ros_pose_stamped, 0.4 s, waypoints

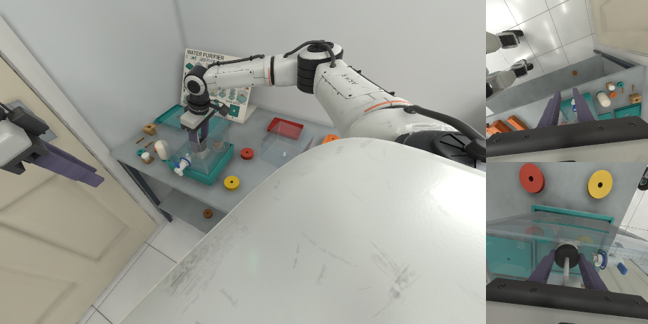R 581 -325 104, 20 6 -98, -28 96 0, 56. L 526 -13 260, 0 -26 -97, 100 3 0, 30. Base. Head -49 49. Camera 122 -59 569, 44 -50 -75, -75 -66 0
right_pose: {position: {x: 0.5806, y: -0.3248, z: 0.1045}, orientation: {x: -0.142, y: 0.985, z: 0.014, w: 0.102}}
right_gripper: {position: 0.0556}
left_pose: {position: {x: 0.5256, y: -0.0129, z: 0.2604}, orientation: {x: 0.689, y: 0.712, z: -0.093, w: 0.093}}
left_gripper: {position: 0.0299}
base: {forward: 0.0000, left: 0.0000, turn_left: 0.000}
head: {pan: -0.850, tilt: 0.848}

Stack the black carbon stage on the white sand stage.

right_pose: {position: {x: 0.5808, y: -0.3248, z: 0.1043}, orientation: {x: -0.142, y: 0.985, z: 0.014, w: 0.102}}
right_gripper: {position: 0.0706}
left_pose: {position: {x: 0.5255, y: -0.0129, z: 0.2604}, orientation: {x: 0.689, y: 0.712, z: -0.093, w: 0.093}}
